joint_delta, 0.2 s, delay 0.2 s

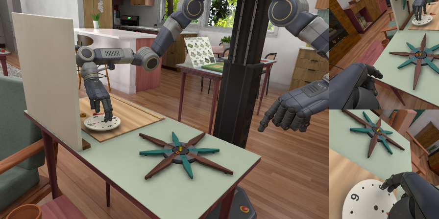R joints 33 41 -29 53 55 -92 -92, 528 -256 841, 0 0 -100, 14 99 0, 82, tips 15 -2 125, 24 94 126, 6 96 126, -10 40 66, -22 39 60. L joints 85 59 -72 85 92 -86 -40, 420 366 983, -16 -20 -97, -77 63 0, 67, tips 15 9 124, 16 -101 125, 6 -44 74, -10 -40 67, -21 -39 60. Torso joints 643. Base. Camera 1006 496 1217, -70 -62 -37, -68 73 6

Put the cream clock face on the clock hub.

R536471532573469515654477t499508500i500490500m500490500l500500500 L476443447603405587653468t500477501i500523501m500500500r500500499l500500500 B500500500
